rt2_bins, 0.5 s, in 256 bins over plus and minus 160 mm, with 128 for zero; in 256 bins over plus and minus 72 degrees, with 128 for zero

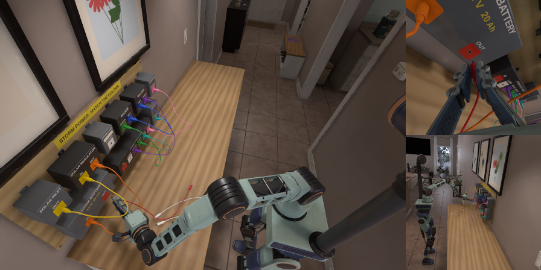R 733 166 166, 84 -51 -17, -1 -33 94, 10. Base. Camera 342 470 992, 12 -69 -71, -97 -24 7

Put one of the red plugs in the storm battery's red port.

0 129 128 128 128 128 128 255 128 128 128
